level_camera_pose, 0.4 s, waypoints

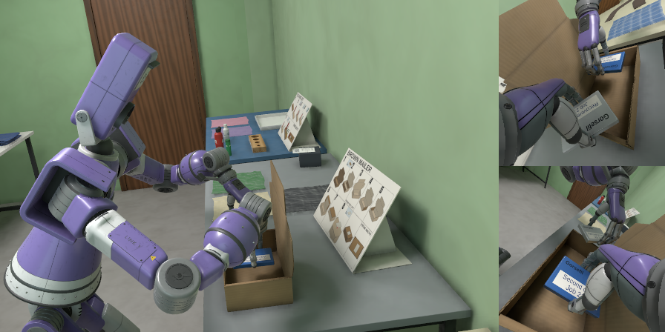R -52 663 1132, 0 100 1, -8 -1 100, 72, tips 15 5 124, 21 92 126, 4 92 125, -13 92 122. L -82 642 1320, 0 100 0, -76 0 65, 72, tips 15 -4 125, 21 -91 126, 4 -91 125, -12 -91 121. Base. Camera 779, -3 33 95, 100 9 0
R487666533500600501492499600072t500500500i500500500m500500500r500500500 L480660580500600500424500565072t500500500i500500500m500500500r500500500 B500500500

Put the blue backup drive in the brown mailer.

R488676535500600500492500600057t501532496i499482500m500489499r500495500 L480660580500600500424500565057t499468496i499517500m500512499r501506500
